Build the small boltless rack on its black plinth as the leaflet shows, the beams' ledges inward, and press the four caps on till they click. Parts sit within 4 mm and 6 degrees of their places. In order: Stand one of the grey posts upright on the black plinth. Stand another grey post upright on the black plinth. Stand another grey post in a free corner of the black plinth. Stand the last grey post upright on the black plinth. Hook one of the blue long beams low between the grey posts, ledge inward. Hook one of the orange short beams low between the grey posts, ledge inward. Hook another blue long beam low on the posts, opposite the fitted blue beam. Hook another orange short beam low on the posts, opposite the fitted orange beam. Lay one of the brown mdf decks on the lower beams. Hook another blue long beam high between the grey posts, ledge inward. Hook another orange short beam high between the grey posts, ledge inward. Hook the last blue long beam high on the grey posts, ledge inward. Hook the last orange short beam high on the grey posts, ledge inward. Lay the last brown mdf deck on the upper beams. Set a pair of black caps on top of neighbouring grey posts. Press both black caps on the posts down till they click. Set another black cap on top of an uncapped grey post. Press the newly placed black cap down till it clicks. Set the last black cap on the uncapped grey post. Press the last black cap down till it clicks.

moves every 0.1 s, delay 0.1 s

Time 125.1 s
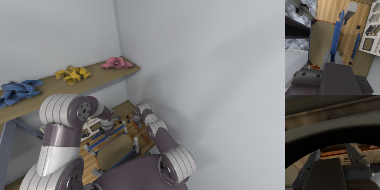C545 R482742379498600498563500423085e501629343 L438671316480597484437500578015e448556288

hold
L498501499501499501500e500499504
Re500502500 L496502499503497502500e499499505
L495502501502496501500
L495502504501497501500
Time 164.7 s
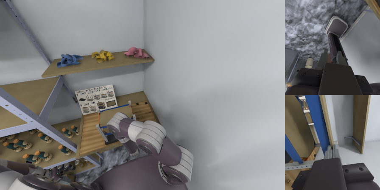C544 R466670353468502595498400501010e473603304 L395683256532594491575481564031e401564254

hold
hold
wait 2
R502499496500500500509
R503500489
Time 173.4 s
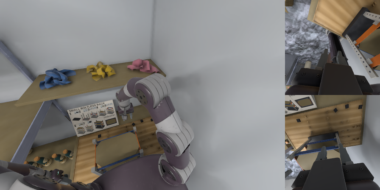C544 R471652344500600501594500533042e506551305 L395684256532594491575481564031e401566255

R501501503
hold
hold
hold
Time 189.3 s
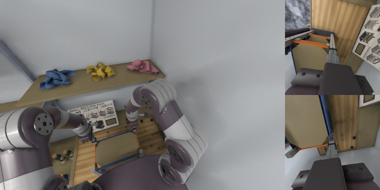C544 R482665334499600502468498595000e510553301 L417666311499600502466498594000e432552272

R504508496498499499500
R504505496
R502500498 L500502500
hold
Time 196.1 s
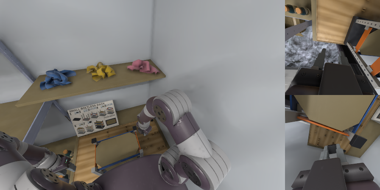C544 R500671323502600509414497552026e521555289 L389687272514599492593489534044e404565264

R494469454497460490500
R494471455497461490500
R494475456496462490500
R496485461493468491500
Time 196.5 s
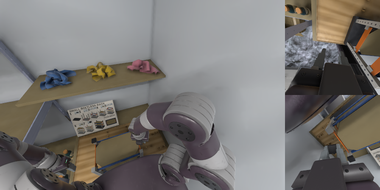C544 R497660306510599511401510504026e525548279 L389687273514599492593489534044e404565265

R498496469492476493500
R499509479493484495500
R500516488495491497500
R500512495
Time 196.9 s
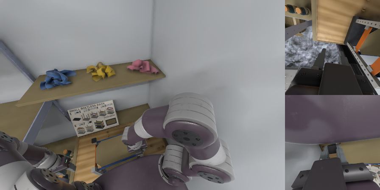C544 R496661294518598506406519471026e521547277 L389687273514599492593489534044e404565265

R501504499499499500500
hold
R502499499
hold
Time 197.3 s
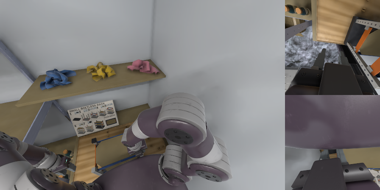C544 R496662294518598505407519470026e520547278 L389687272514599492593489534044e404565264

hold
R501500500
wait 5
R501500501
hold
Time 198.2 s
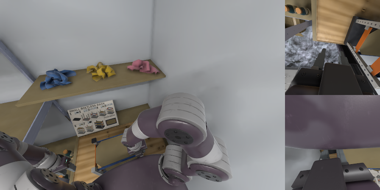C544 R496662294518598505407519470026e520547278 L389687273514599492593489534044e404565265

hold
hold
B500500501
R501500500500501500500 B499499504
R501500501500502500500 B497497508
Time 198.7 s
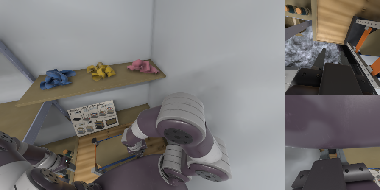C544 R496662294518598505407519470026e520547278 L389687272514599492593489534044e404565264

R501499502500503500500 B495495512
R502499503500503500500 B494494516
R502499503500504500500 B494494518
R500500503500504500500 B494493520
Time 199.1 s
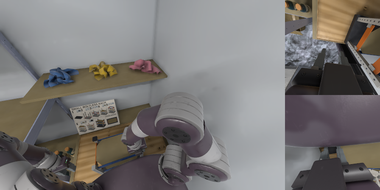C544 R496662295519598504406519473026e520547278 L389687272514599492593489534044e404565264

R499500504500504500500 B493493521
R500500504500504500500 B493493521
R500499504500504500500 B493494520
R500499503501503500500 B494494518
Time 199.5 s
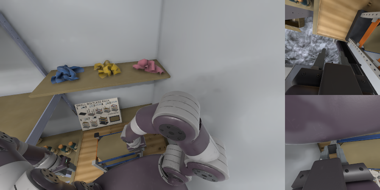C544 R496662297519598503404519479026e518548279 L389687272514599492593489534044e404565264

R501500502501503500500 B495495515
R501500502500502501500 B496496511
B498497507
R501499501500501500500
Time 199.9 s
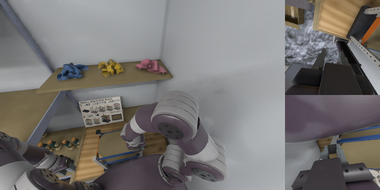C544 R495662298518598503403519483026e518548281 L389687273514599492593489534044e404565265

hold
R500500501
hold
hold
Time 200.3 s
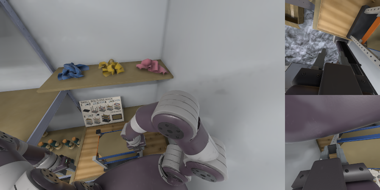C544 R495662298519598503403519484026e518548280 L389687272514599492593489534044e404565264

hold
hold
hold
hold
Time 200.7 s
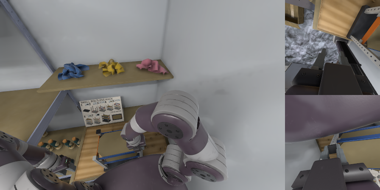C544 R495662298519598503403519484026e518548280 L389687273514599492593489534044e404565265

R501503499501499500500
R501506498501499501500
R501506498e494501502
R502504499e492498503 Le500499501
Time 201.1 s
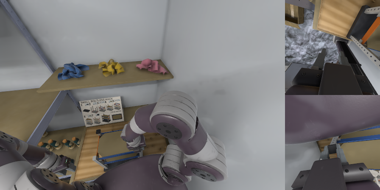C544 R495664298518598504403519484026e516548281 L389687272514599492593489534044e404565265

R502502500501500500500
R502501501
R503500502
R504499503499500501500
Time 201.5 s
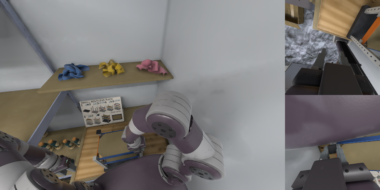C544 R496666298518598504403519484026e515549281 L389688272514599492593489534044e404566265

R503500503496500503500
R503502501492500505500
R502502500490500506500
R501502500490500507500
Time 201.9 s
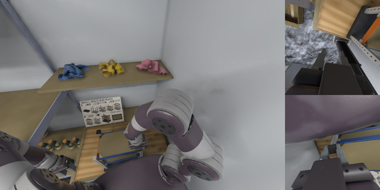C544 R496667299513599496402512482026e516549285 L389688273514599492593489534044e404566265

R501502500490500508500
R501502500491500507500
R501503499494500504500
R501504498
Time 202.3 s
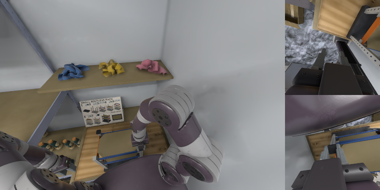C544 R496668299503598482402500482026e517550289 L389688272514599492593489534044e403566264

R501503499
hold
hold
hold
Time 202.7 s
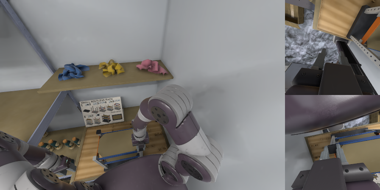C544 R496668299503598481402500482026e517550289 L389688273514599492593489534044e403566265

R501501500
R501500500501499500514
hold
hold
R501499500
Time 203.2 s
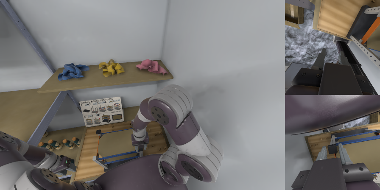C544 R496668299503598482402500481040e517550289 L389688272514599492593489534044e404566264

R501497500
R502489500
R502482500502500501500
R502487499507500502500
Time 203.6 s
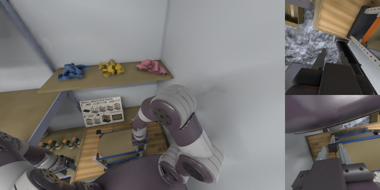C544 R496664299503599483402499481040e520548285 L389688272514599492593489534044e404566264

R501497499512500502500
R501502500512500502500
R501502500509500502500
R501501500505500501500
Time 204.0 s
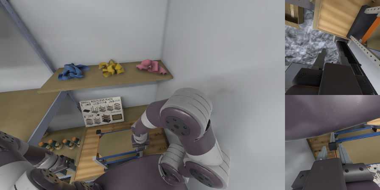C544 R496664299499600499402499481040e523546280 L389688273514599492593489534044e403566265

hold
hold
R501499500500500500460
hold
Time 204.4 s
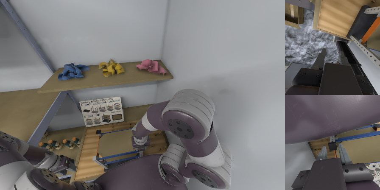C544 R496664299499600500402499481036e524546279 L389688272514599492593489534044e403566264

hold
hold
R501501500
R501504500
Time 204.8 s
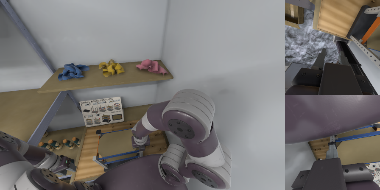C544 R496664299499600500402499481000e524546280 L389688273514599492593489534044e403566265

R501507499
R501511499
R501513500
R502516499
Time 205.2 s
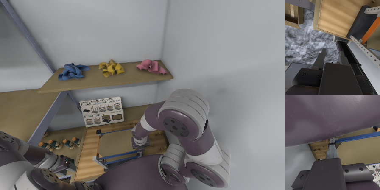C544 R495666300499600501402499481000e522547282 L389688273514599492593489534044e403566265

R503518500
R504519501
R501500503500500500510 L501497503
R501500502500500500505
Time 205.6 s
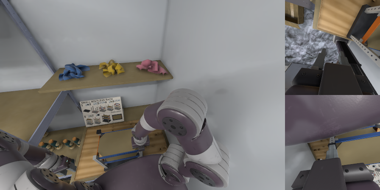C544 R496666300499600501402499481000e521547283 L389688273514599492593489534044e403566266

R500501502
L501498500
hold
hold
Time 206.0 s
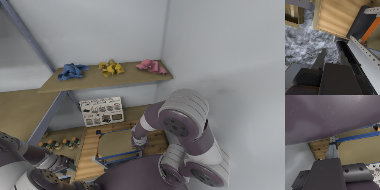C544 R495666299499600501402499481000e522547281 L389687272514599492593489534044e404566264

R501501500
R501501500500500500506
R503493501500502501500
R506482503500505501507e514489492
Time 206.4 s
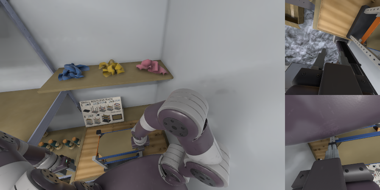C544 R496665299499600501402499482002e523546280 L389687272514599492593489534044e404566264

R509483511500513502500e509487498
R512495522501523502506e499493510
R514509533502532502500
R515519540502539502506
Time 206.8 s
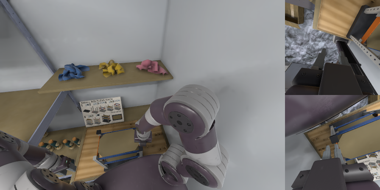C544 R500663308496600502401496513015e524544284 L389687273514599492593489534044e403566265

R516526543502542502500
R517529544502542502506
R517530544502542502500
R518531543503542501506
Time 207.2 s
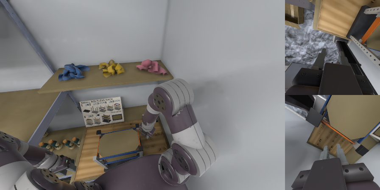C544 R506675326495600506426493567027e520553302 L389688272514599492593489534044e404566264

R518531543503542501500
R518531543503542502505
R518531544503542503500
R518531543502542503504
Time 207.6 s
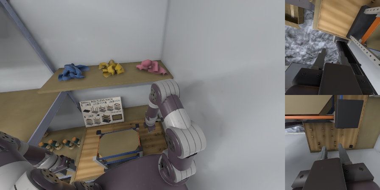C544 R512689345498599510479490597038e520566319 L389688272514599492593489534044e404566264

R518531543502542504500
R519531543503542505500
R520531544503541505500
R521531544503541505500
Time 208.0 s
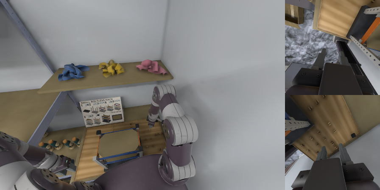C544 R519703363498599513539489591042e525581331 L389688272514599492593489534044e404566264

R523532545503542506500
R525533546504542506500
R527534546504541506500
R528535545503539506500
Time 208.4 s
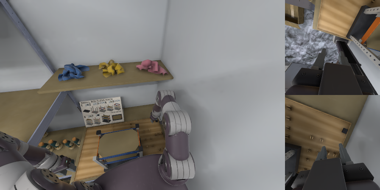C545 R529717383498599517585492552042e532599341 L389687272514599492593489534044e403566264

R526535539503534506500
R521533532503528505500
R514529521503520504500
R508526511502511502500
